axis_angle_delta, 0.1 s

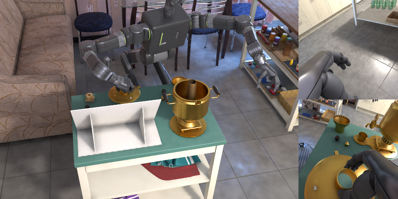R 407 -449 834, -30 16 -94, 45 89 0, 43, tips 14 16 124, 24 74 125, 6 74 125, -10 40 59, -21 39 53. L 779 248 859, 27 -27 -92, -70 -71 0, 72, tips 15 -3 124, 24 -90 125, 6 -90 126, -10 -40 66, -21 -39 59. Base. Camera 1793 -1008 1975, -69 36 -63, 46 89 0

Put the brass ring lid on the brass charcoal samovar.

right position: 2.1 1.6 3.7; rotation: 0.01 0.01 -1.00 10.1; gripper: 2.8; thumb: 0.4 3.6 -1.1; index: -0.2 -1.9 -0.5; middle: 0.0 -1.8 -0.6; ring: 0.0 0.1 -0.1; little: 0.0 0.1 -0.1
left position: 0.0 0.0 0.0; gripper: 7.3; thumb: 0.0 0.1 0.0; index: 0.0 0.0 0.0; middle: 0.0 0.0 0.0; ring: 0.0 0.0 0.0; little: 0.0 0.0 -0.1
